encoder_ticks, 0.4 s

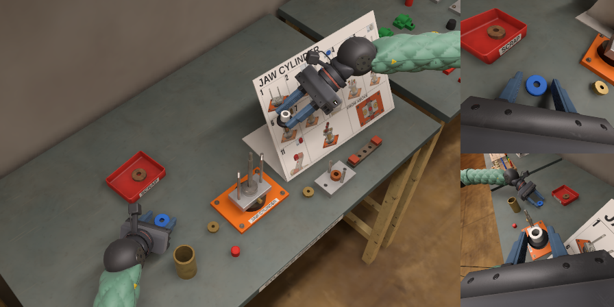R joints -45 112 62 119 -48 41 -25, 688 -233 1102, 36 76 -54, 90 -44 0, 37. L joints 88 48 -88 103 -71 36 -26, 846 67 878, 29 -78 -55, -94 -34 -1, 54. Torso joints 456. Base. Camera 257 503 2060, 39 -47 -79, -79 -61 -2
1541,3319,2757,3403,1500,2519,1763,37,3051,2593,1043,3219,1245,2460,1756,54,456,0,0,2048

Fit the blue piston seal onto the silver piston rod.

1541,3319,2757,3403,1500,2519,1763,27,3052,2593,1043,3219,1245,2462,1757,0,456,0,0,2048
